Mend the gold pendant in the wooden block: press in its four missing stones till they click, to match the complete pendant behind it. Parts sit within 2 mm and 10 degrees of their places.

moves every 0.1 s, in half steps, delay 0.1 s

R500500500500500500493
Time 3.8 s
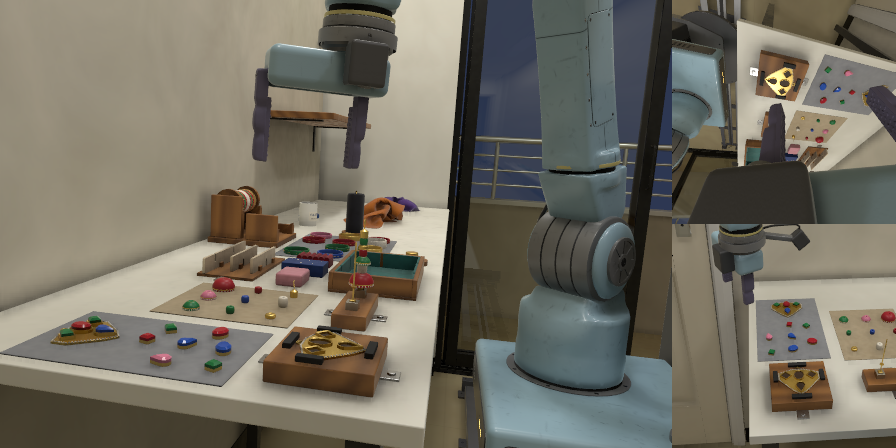C508 R500503380495600502403496475072e564434429

R494500506495502504500
R488502514490504510489
R480506528485508514500
R471510539483514518493
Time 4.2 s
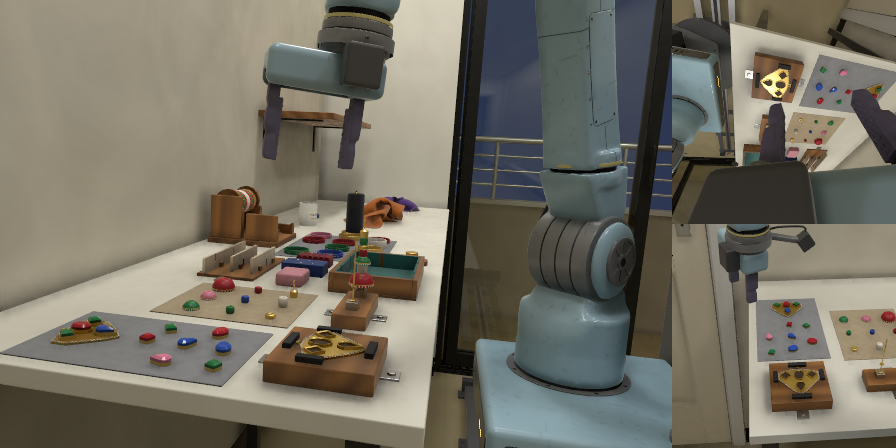C508 R499503382490599497403490477059e566433430

R461516552483518518500
R453526558485522519493
R444540569487526518500
R441550575489528515493
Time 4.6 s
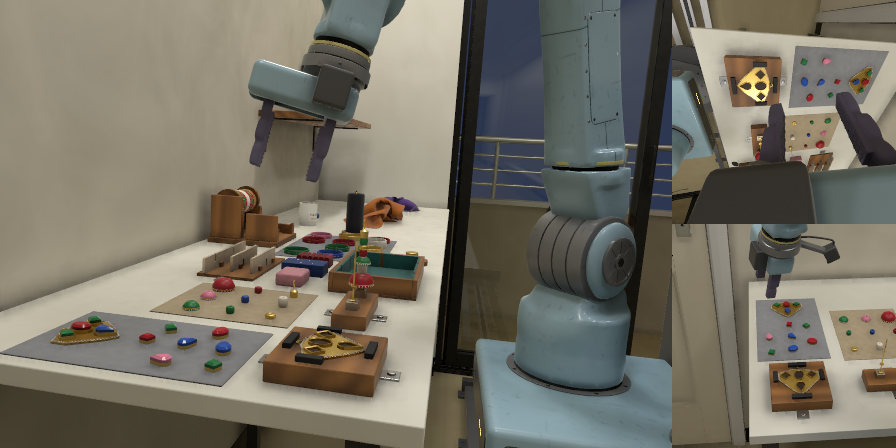C508 R489508394475596488403474494046e569432435

R441558575493528508500
R446566570498526503493
R448576567498526499500
R452580560500528493493
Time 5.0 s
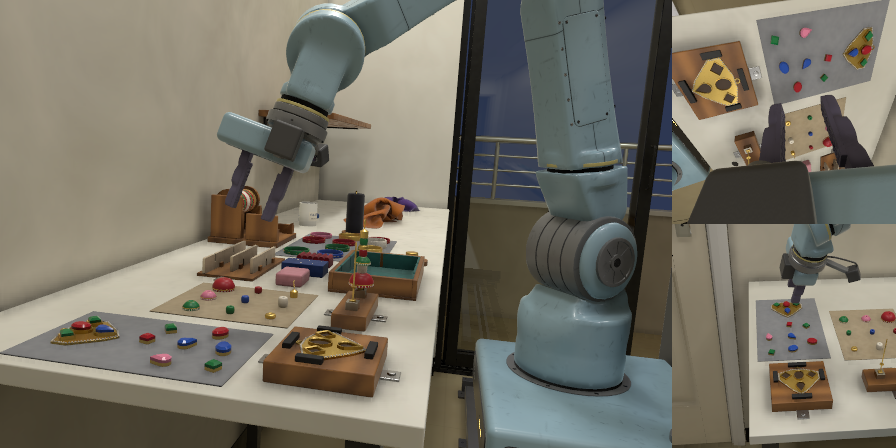C508 R477522410468594490406470515033e562433435

R458582554502528485500
R465582545502526480500
R476572530502522476500
R485564519502518471500
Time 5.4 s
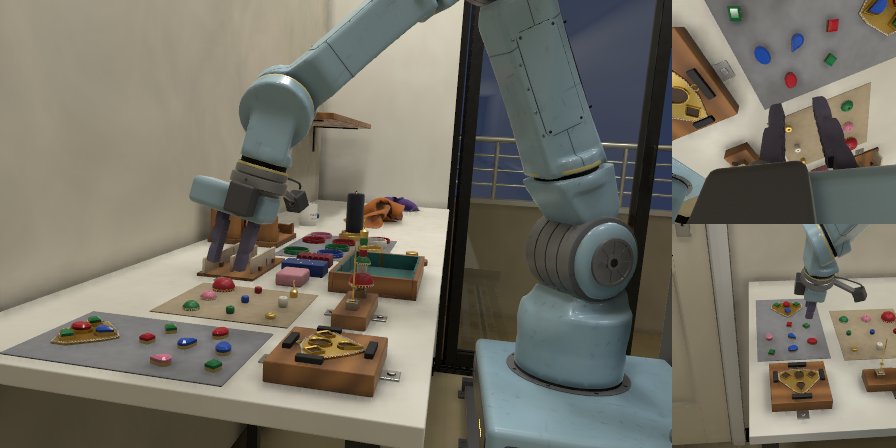C508 R468539420479598496408481534026e545439433

R491552511504514472500
R494540506505510475500e450534478
R499524502504506481500
hold
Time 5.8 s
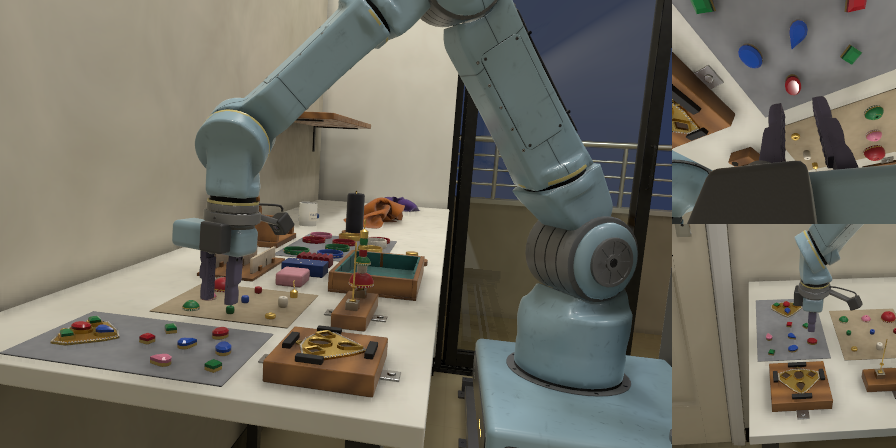C508 R466550422498600500410499543026e531447429

hold
hold
R500502500
R500512500500502500500
R499526502
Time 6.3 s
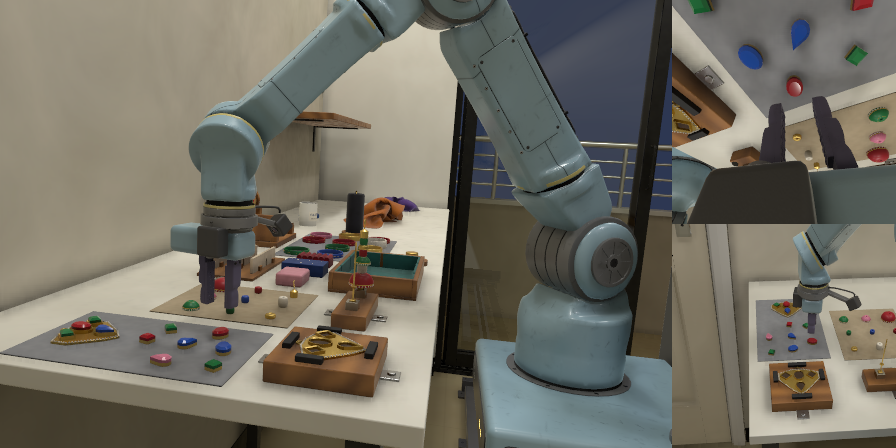C508 R466550423500600500410500543026e529449428

R500534504
R501534503
R500528500
R500520500
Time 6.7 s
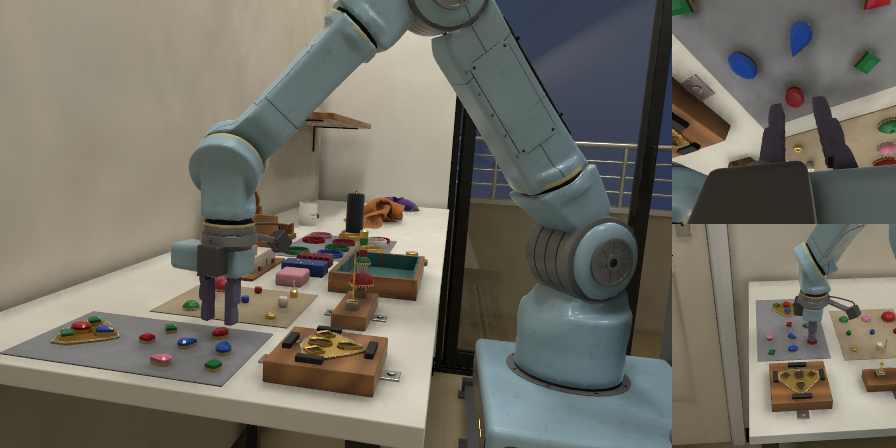C508 R466557423500600500410500544026e526451428

R499510502
R499506502
hold
hold
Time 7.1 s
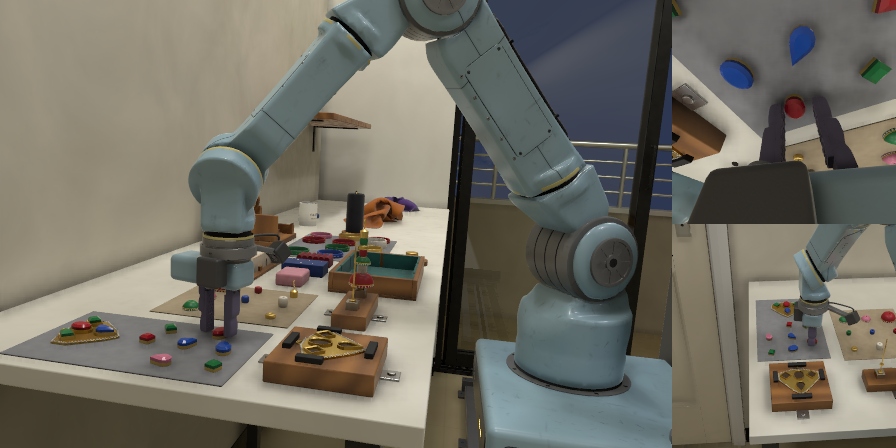C508 R466560423500600500410500544026e524453428

R500500500500500500474
hold
hold
hold
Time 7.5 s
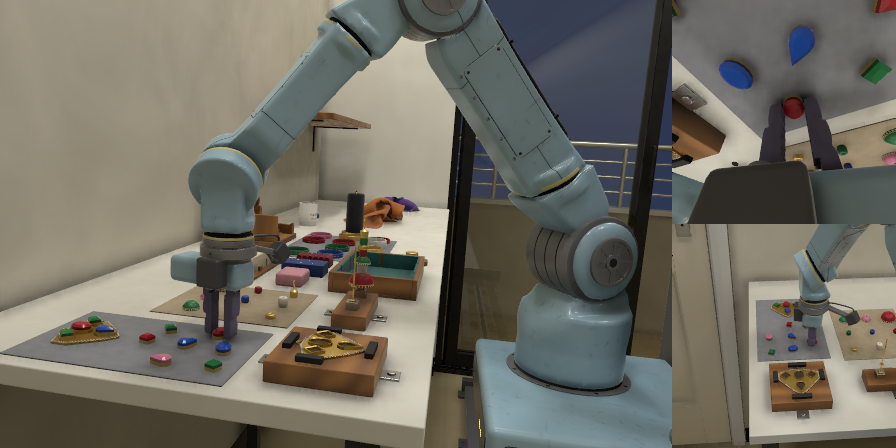C508 R466560423500600500410500544018e524453428

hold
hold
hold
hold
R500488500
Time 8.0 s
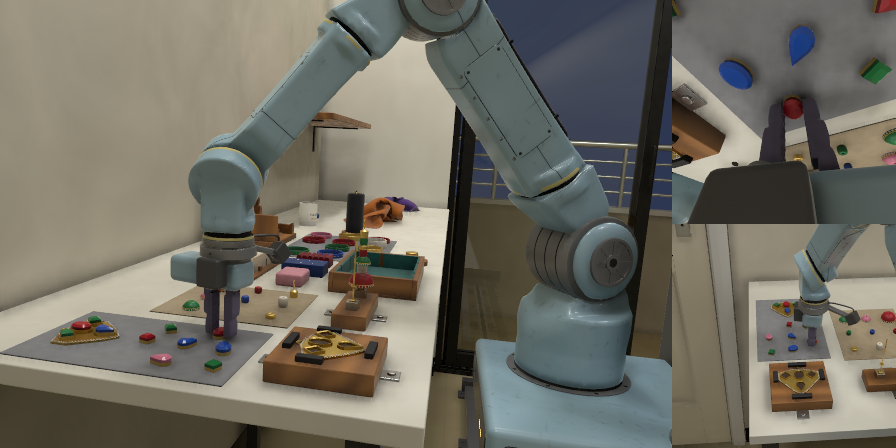C508 R466560423500600500410500544017e524453428

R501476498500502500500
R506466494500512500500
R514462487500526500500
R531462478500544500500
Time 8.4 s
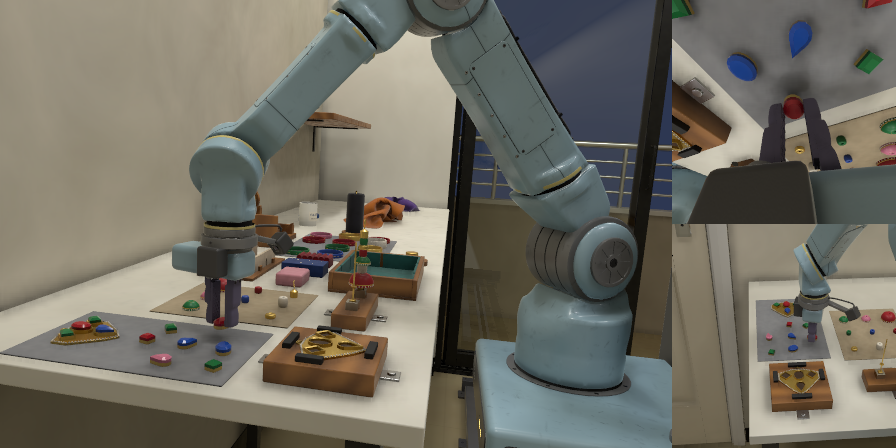C508 R467555423500600500412500548018e527451428

R544464468500560500500
R556470458500570500500
R563476455500576500500
R565484454500578500500
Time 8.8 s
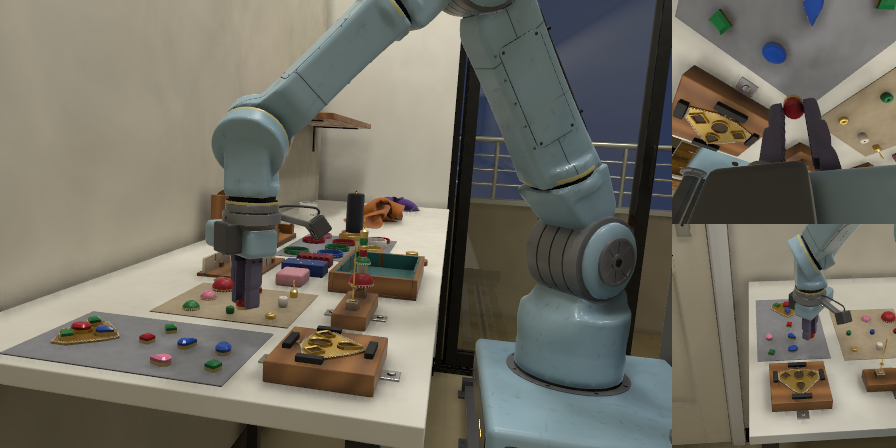C508 R476548416500600500440500580018e538445423

R567490455501580498500
R560498460501572498500e547490469
R549506466500566500500
R534512476500550500500
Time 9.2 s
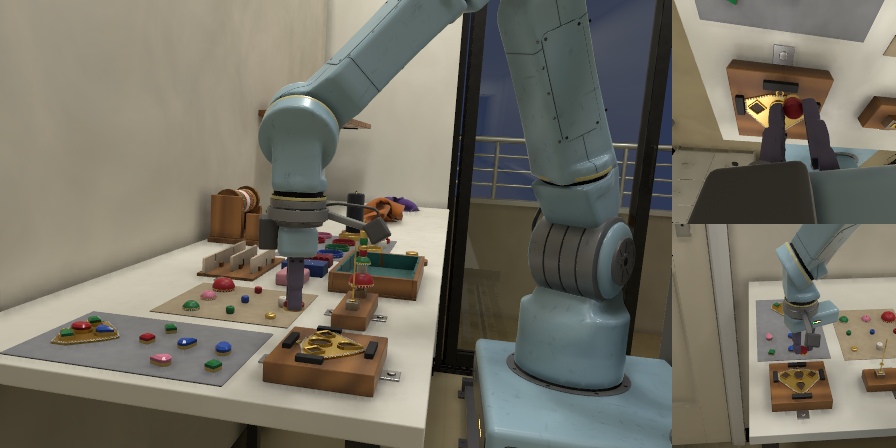C508 R490546407500600500494500600017e550441417

R521514487500534500500
R508510493500516500500
hold
R500500500
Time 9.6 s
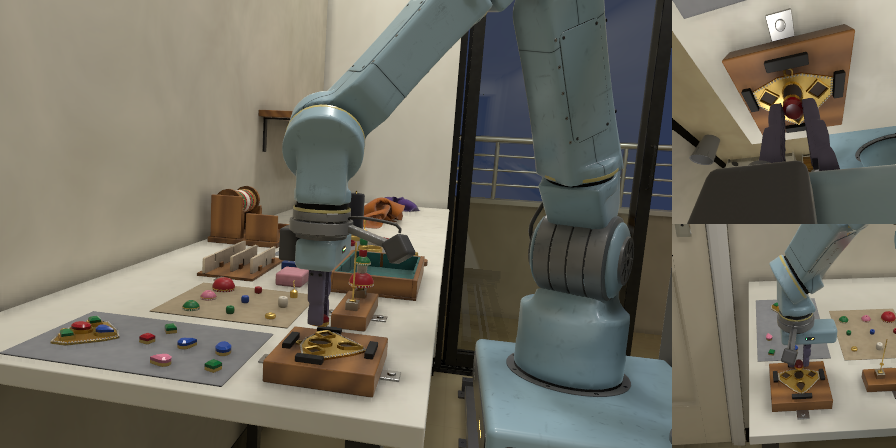C508 R495548403500600500521500598017e553441413

hold
R500502500
R502512501
R503522502
R502522501
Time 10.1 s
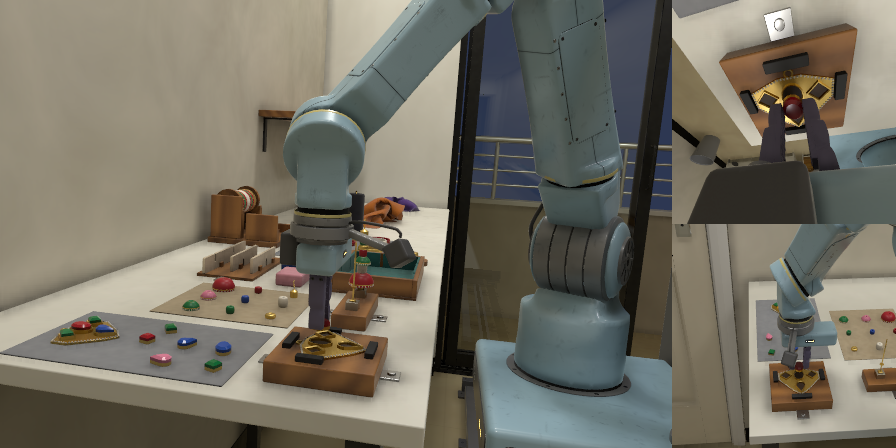C508 R495550403500600500521500598017e552441413

R500516500
R500514500
R500514500
R500516500
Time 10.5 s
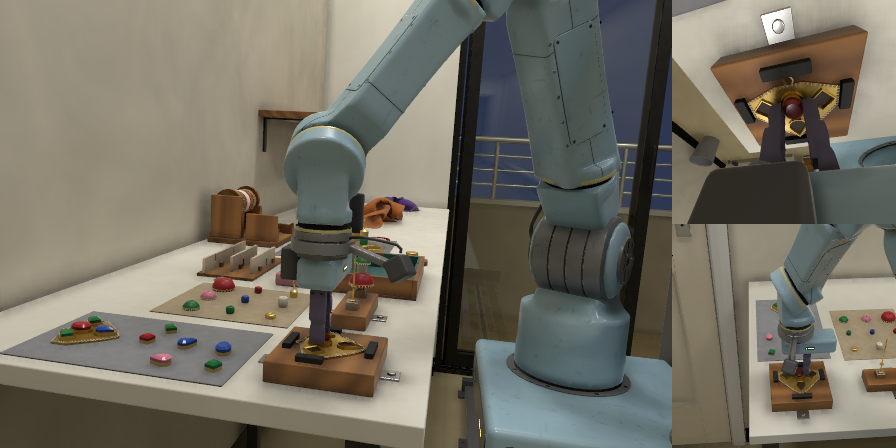C508 R496553403500600500521500598017e550443412

R500520500
R500520500
R500518500
R500508500
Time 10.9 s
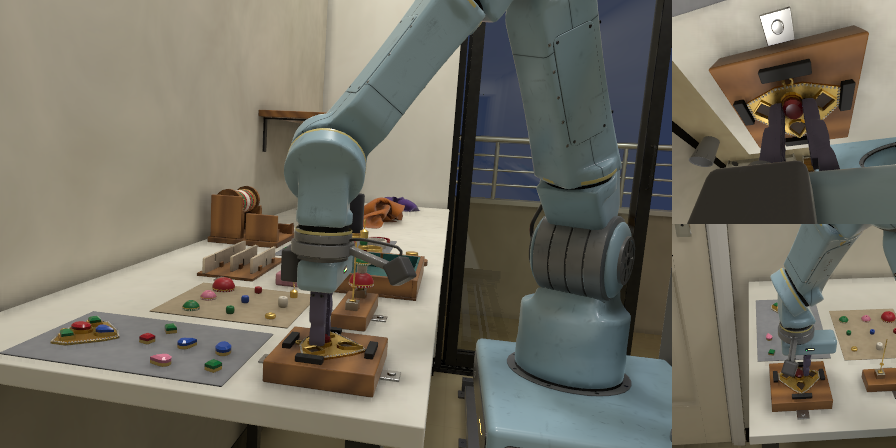C508 R496554403500600500521501598017e549443411

R500498500
R500496500
hold
hold
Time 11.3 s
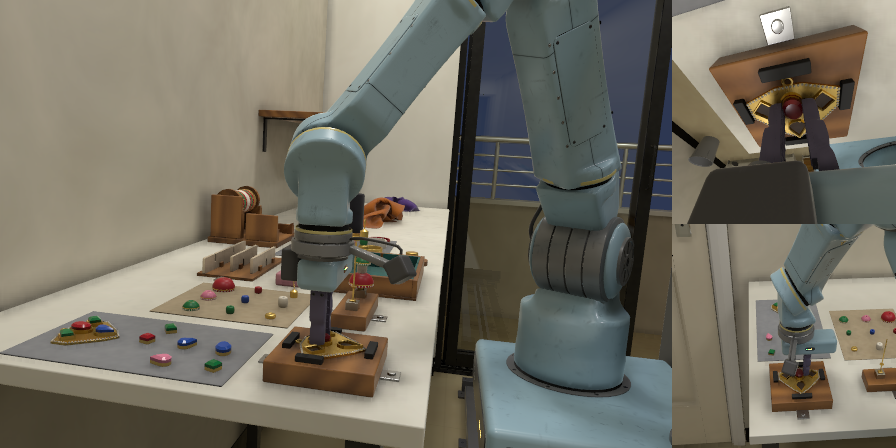C508 R496553403500600500521500598017e550443412

hold
R498502499
R498504499500500500510
R498502499500500500506
R500502500
hold
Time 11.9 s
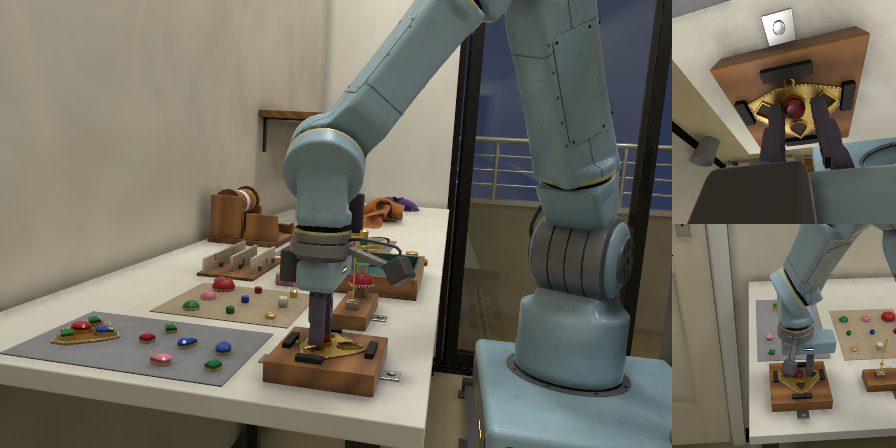C508 R496554403500600500521500598023e550443411

hold
hold
R501488498
R499476497499500502500
R492470498496502511500
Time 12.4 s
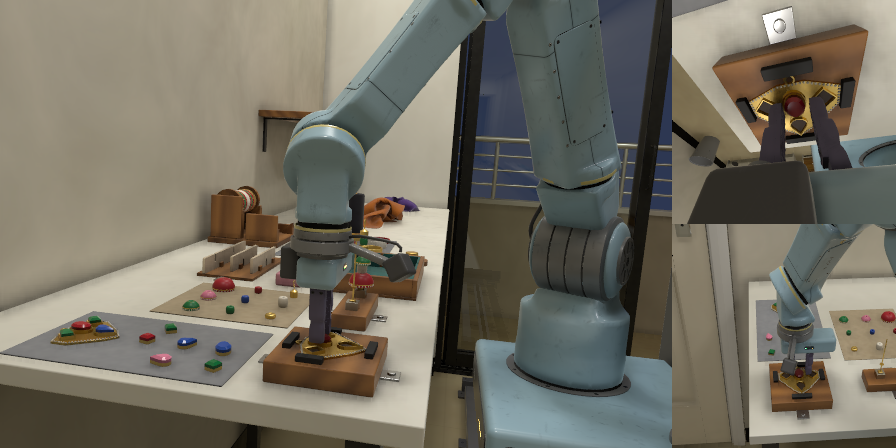C508 R496552403500600500521501598023e550442412

R485472498491506520500
R472476496487508527500
R458482492485510531497
R449488489487514527500
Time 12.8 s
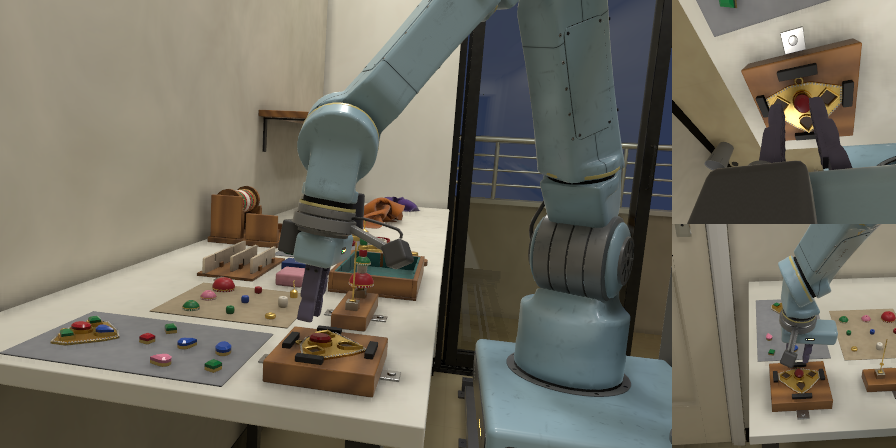C508 R491546402483598492525512596023e555439417

R442492488487516523500
R439498486490516513500
R438504488494516503500
R441512487500516493500
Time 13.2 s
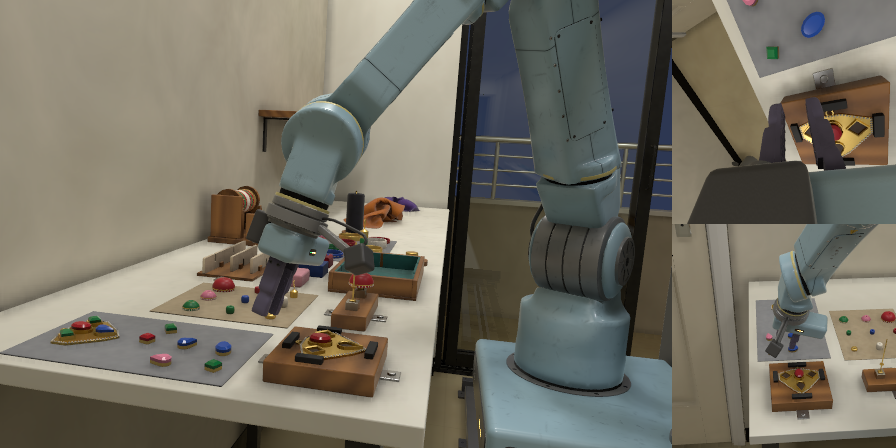C508 R478545399469594487534523591020e552440417

R442518488503516483500
R453524489506514473500
R466528495509512468500
R481528496512510468500
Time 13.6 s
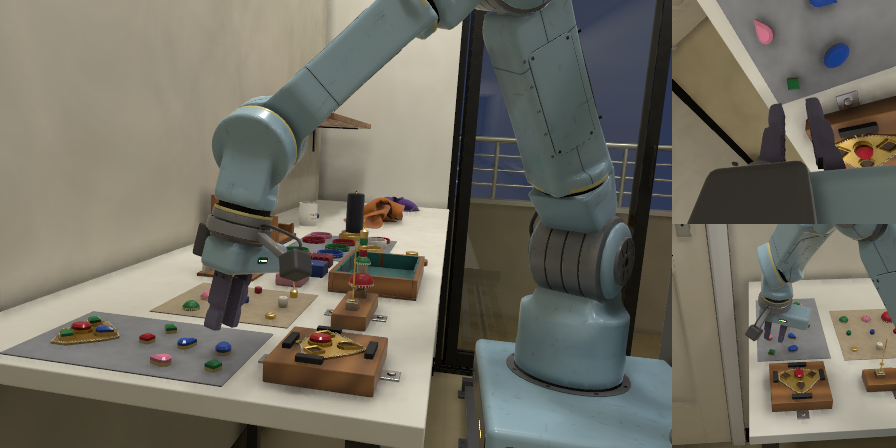C508 R467549397483598493547514587020e541448408

R492522498511506472500e461544464
R497512501507502483500
hold
hold
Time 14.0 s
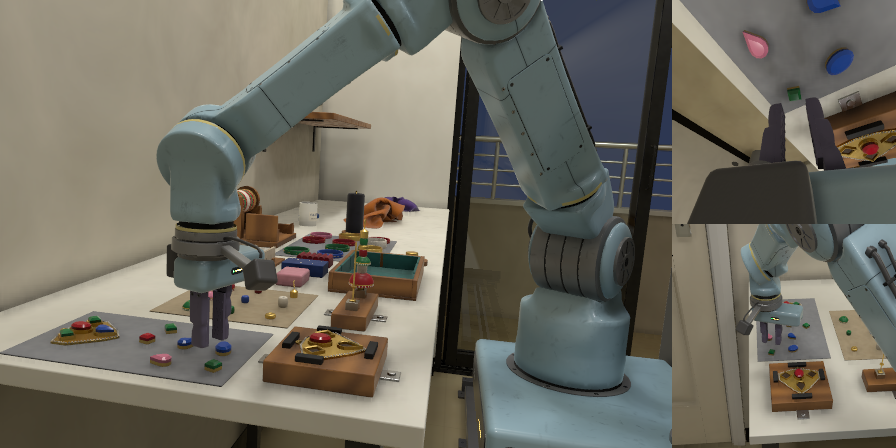C508 R465553396500600500551500586020e533457401

R501500498500500500500
hold
R500502500
R501516503
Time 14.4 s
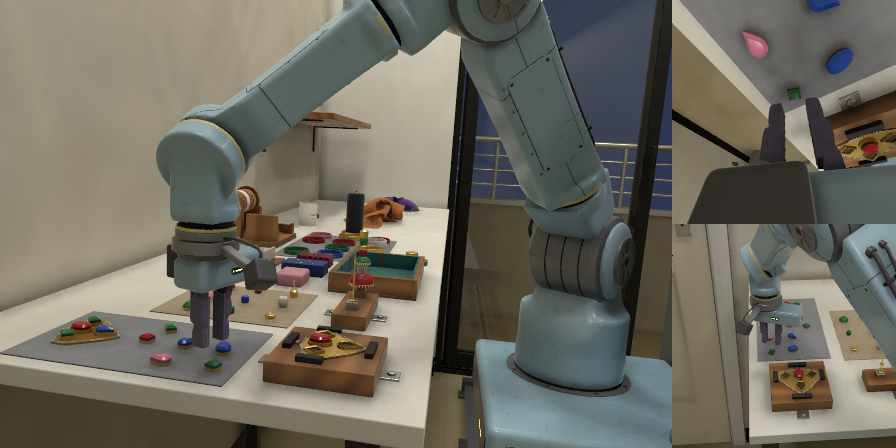C508 R465553396500600500551500586020e532457401

R501532503500502500500
R501530503
R501522503
R501512503
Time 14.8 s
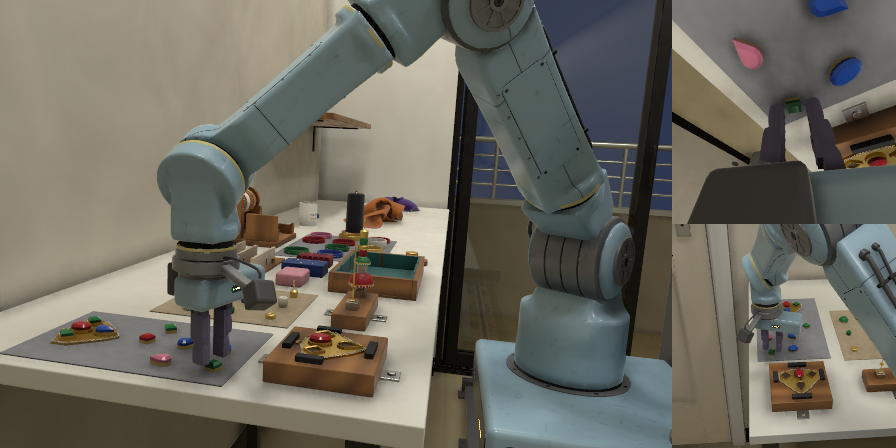C508 R465559397500600500552500585020e530459400

hold
R502502501
R502500501500500500480
R500500500
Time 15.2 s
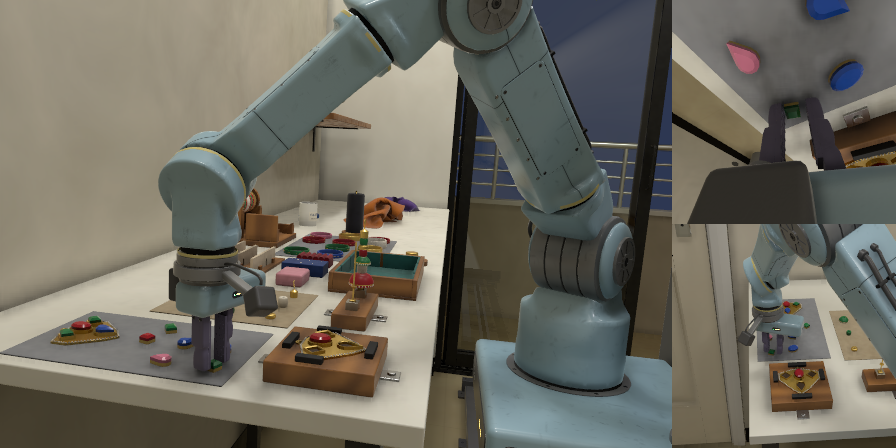C508 R465560397500600500552500585020e530460400

hold
hold
hold
hold
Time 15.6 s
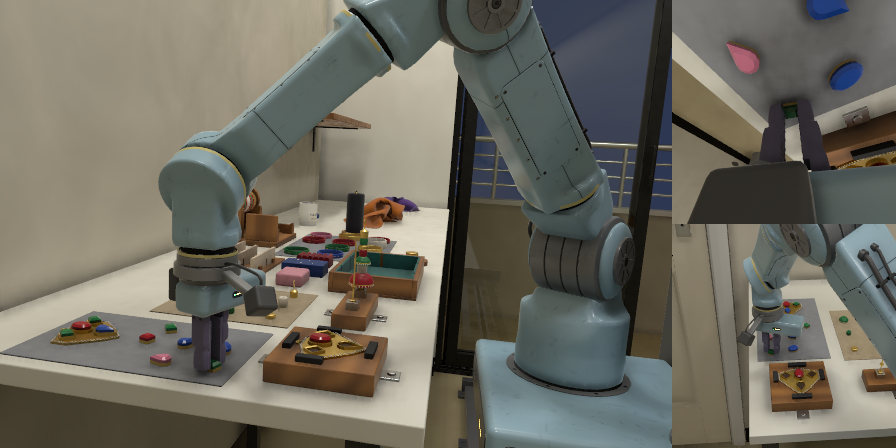C508 R465560397500600500552500585012e530460400

hold
hold
R500488500
R501476498500498500500
R507466500500486500500
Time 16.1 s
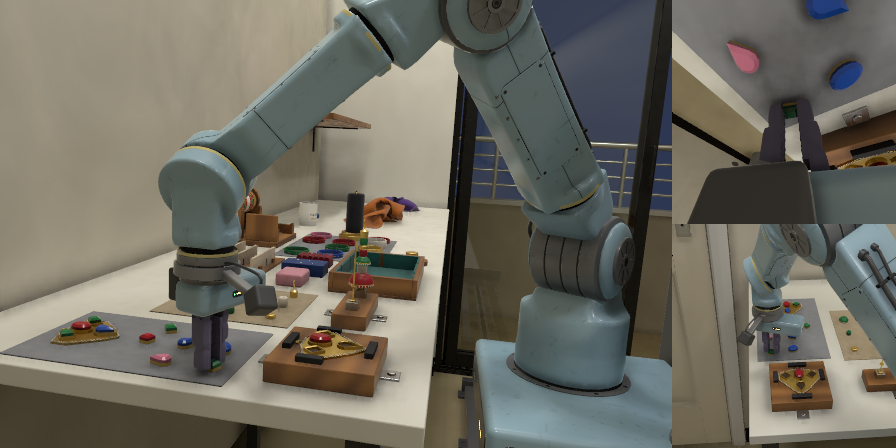C508 R465559397500600500552500585012e530459400

R517462498500472500500
R538458499498450499500
R558458499499432497500
R572468500501426498500
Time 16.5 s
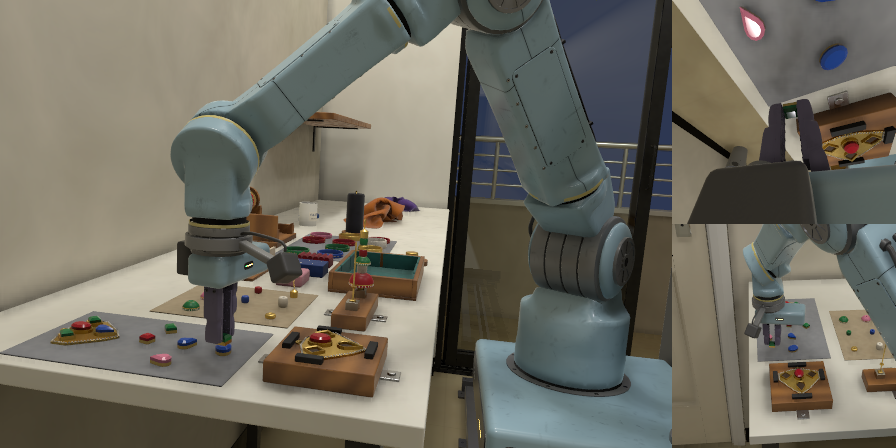C508 R470551397500600500531501595012e536453405

R579478499500424500500
R581488500500424500500
R575498501500428500500
R553510500500444500500
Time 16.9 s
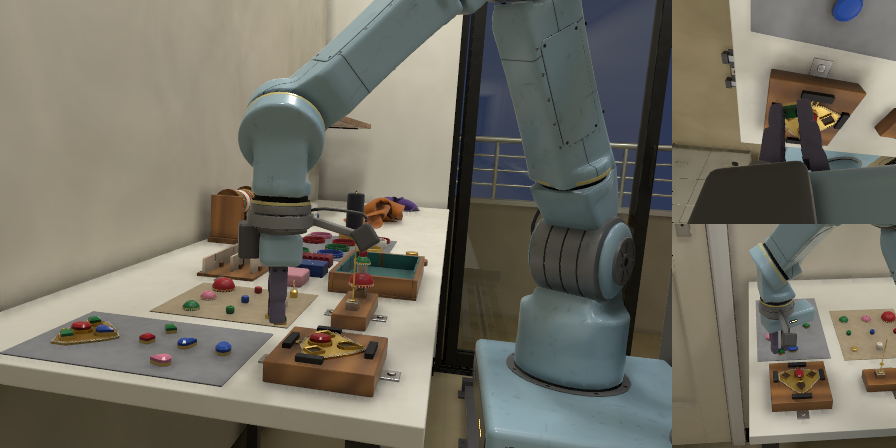C508 R487546397500600500474500597012e547443414

R531516502501462498500
R513512501501480498500
hold
hold
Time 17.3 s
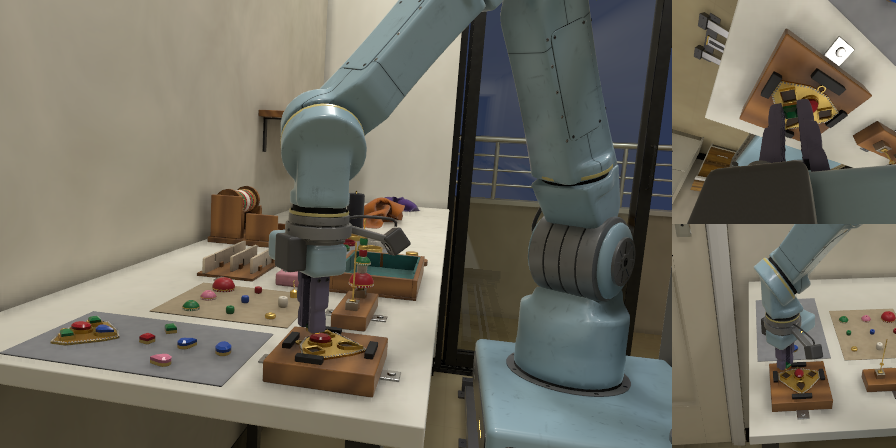C508 R495548397500600500446500584012e549441417

hold
R501510498
R501520498
R500522500
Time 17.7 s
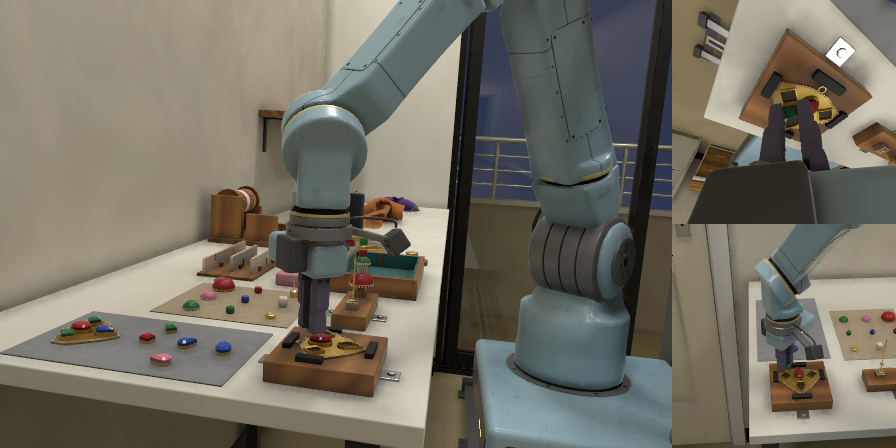C508 R495549397500600500445500584012e549441417

R500516500e493506489
R500514500e494506490
R500516500e492506493
R499516502e490506494
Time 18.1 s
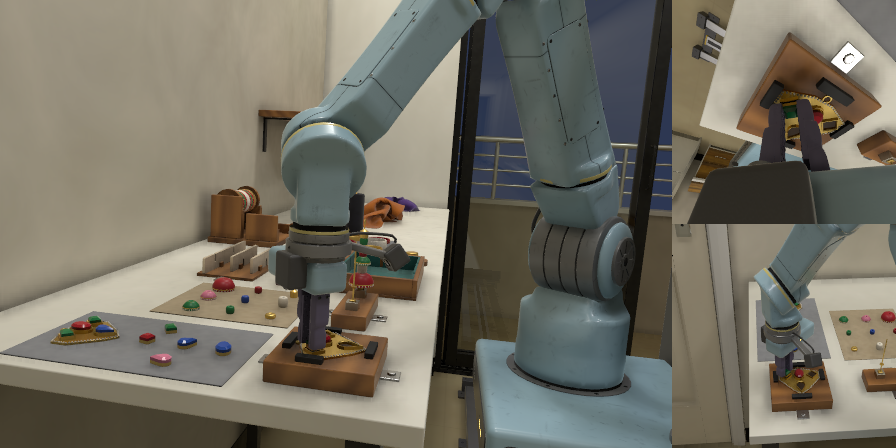C508 R495553397500600500446500584012e547443415

R500518500500498500500e490506494
R500518500e490506494
Re491506495
R500508500498500499500
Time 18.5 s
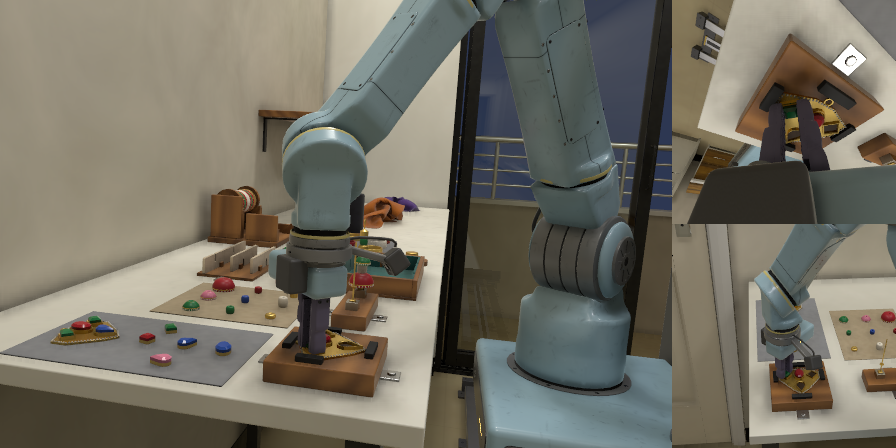C508 R495554397500600500445499584012e546443414

R500498500
R499496502
hold
hold
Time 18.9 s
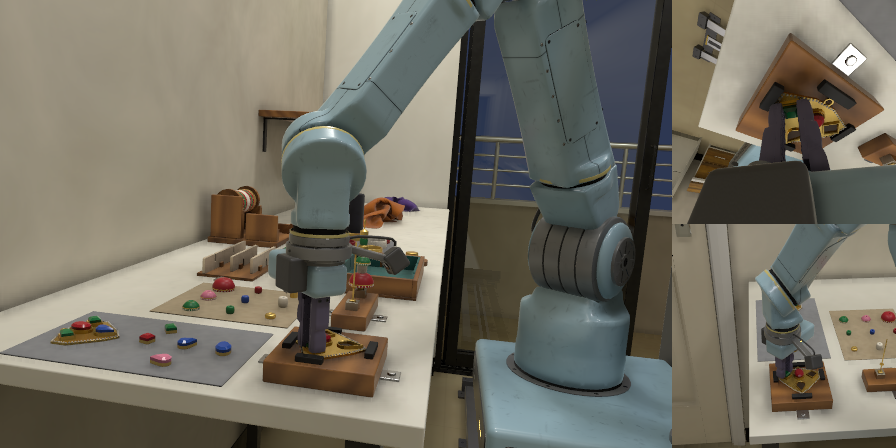C508 R495553397500600499445500584012e547443415

R500498500
hold
R500500500
R500502500502500501510
R500502500500500500505
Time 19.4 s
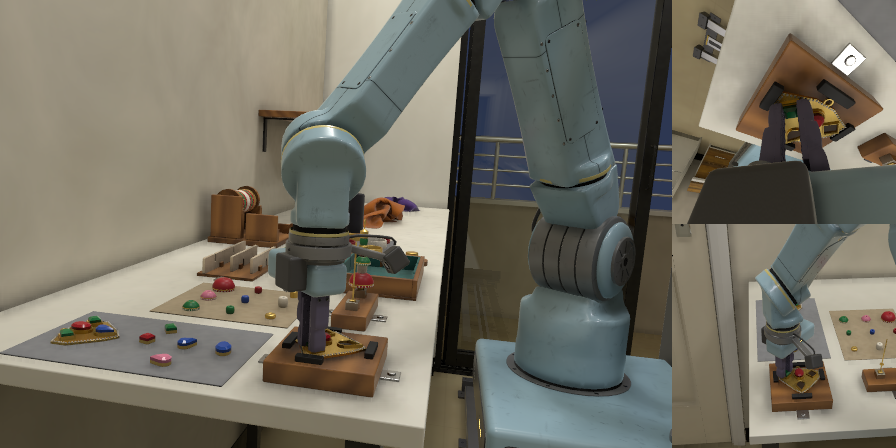C508 R495553397500600499445500584012e547443415

hold
R500500500
hold
hold
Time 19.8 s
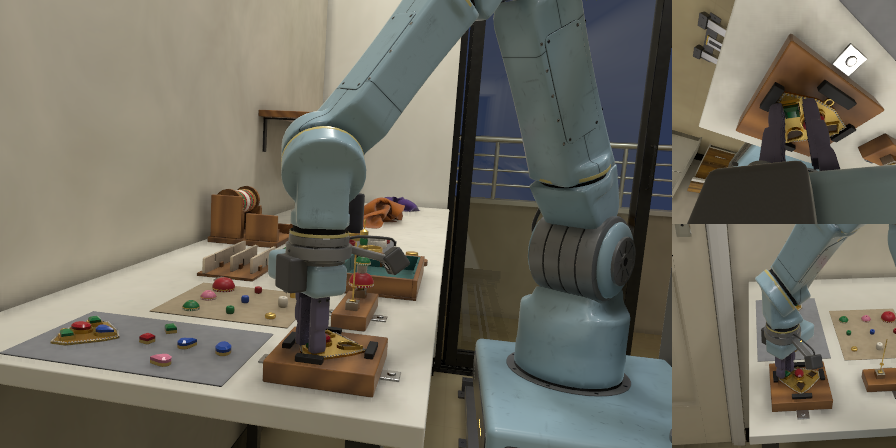C508 R495553397500600499445501584017e547443415

R501488498
R500474500501500503500
R485470510496500511500
R468472521490502522500
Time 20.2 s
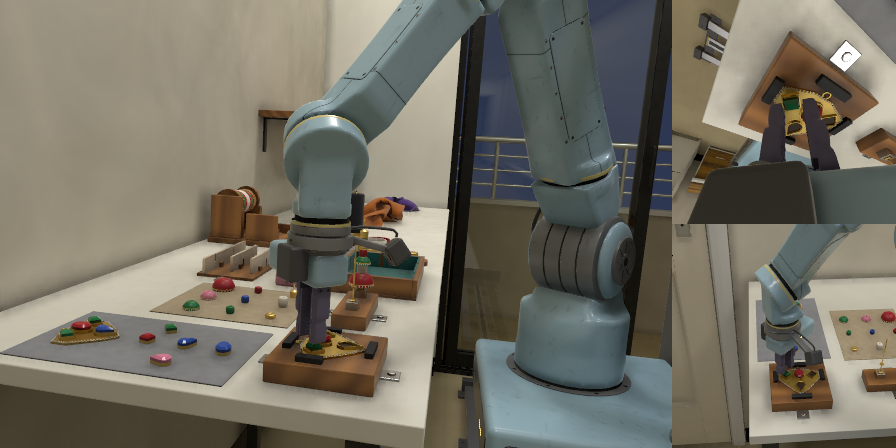C508 R495550397498600499445500583017e548441416

R450478531488504530500
R440486537488504532500
R426492545492506530500
R419496548495508525503
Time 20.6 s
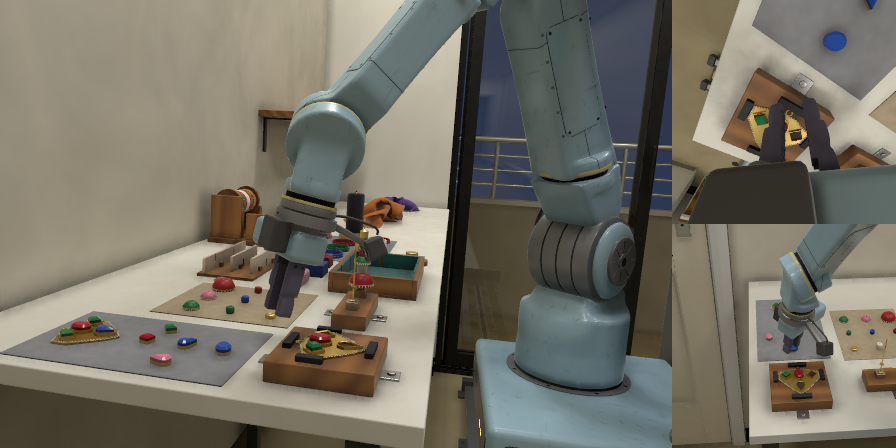C508 R483546404476597491448495585017e551439423

R417500549498508515500
R415504553500508507500
R416510551503508495500
R421516549507506483500e429542492
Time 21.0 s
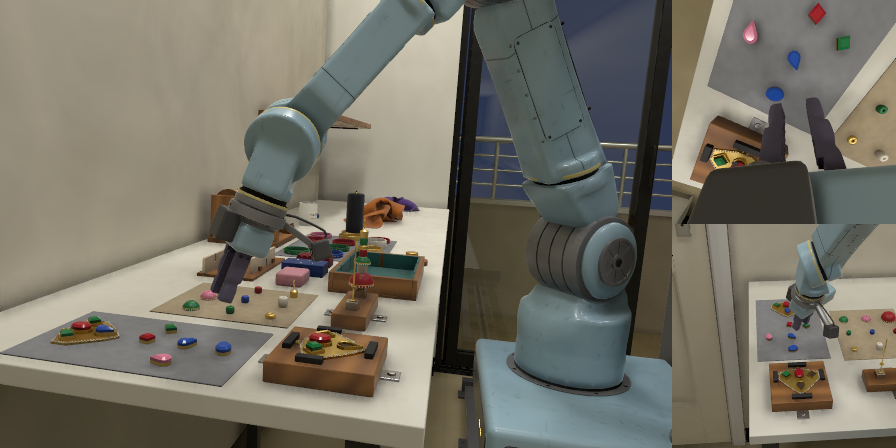C508 R464546415467594492454491588020e542442426

R429520544508506474500e423550486
R444524533505506466500
R465526521506504465500
R481524512504502468500
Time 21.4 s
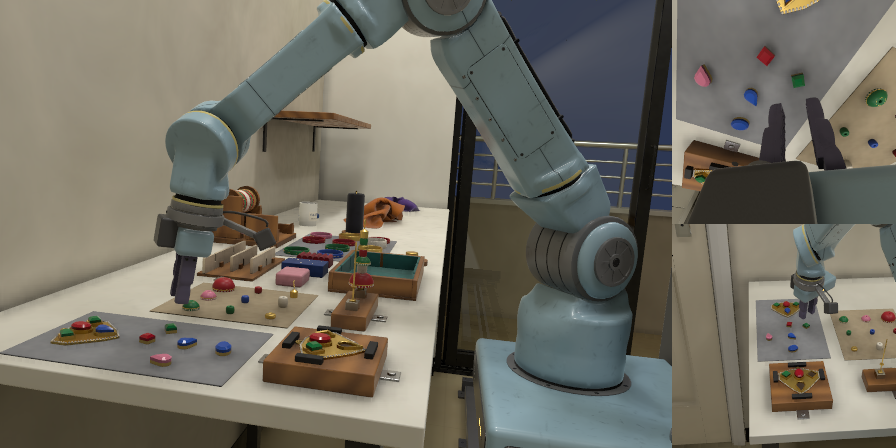C508 R450550424488599498456497590020e525452425

R493514505502502480500
hold
hold
hold
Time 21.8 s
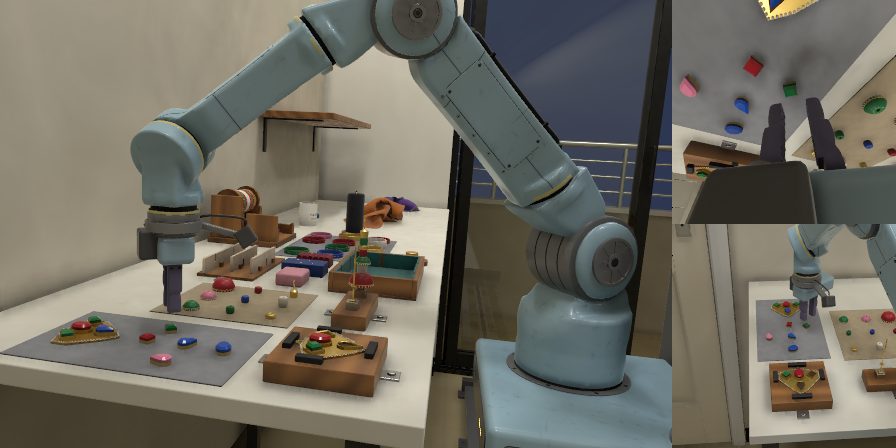C508 R448553425500600500457500590020e517459424

R500518500
R501532498
R500532500
R500520500
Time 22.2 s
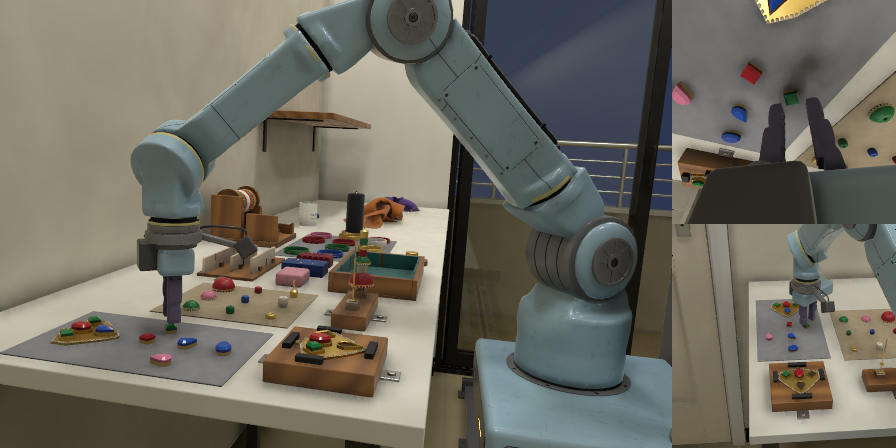C508 R448557425500600500457500590020e516461424

R500512500
R500506500
hold
hold
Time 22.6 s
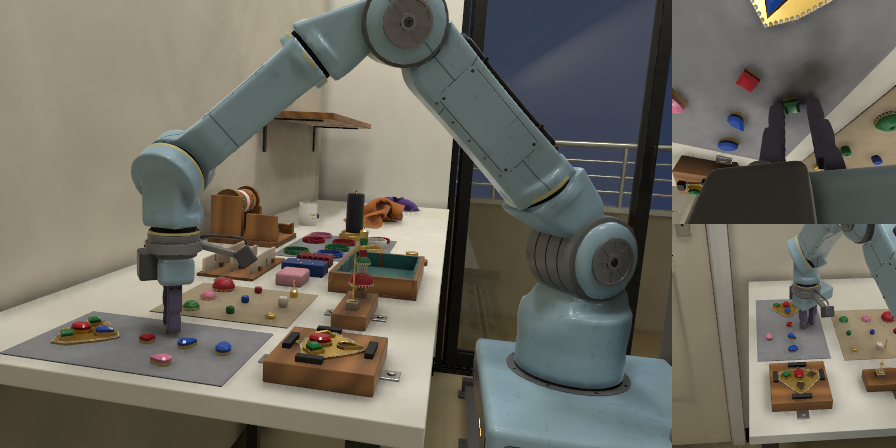C508 R448560425500600500457500590020e515462424

R500500500500500500480
hold
hold
hold
hold
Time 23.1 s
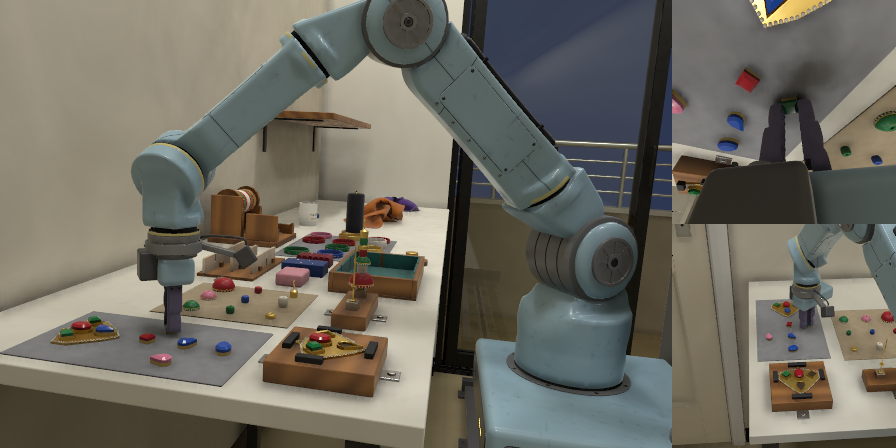C508 R448560425500600500457500590013e515462424

hold
hold
hold
R500488500
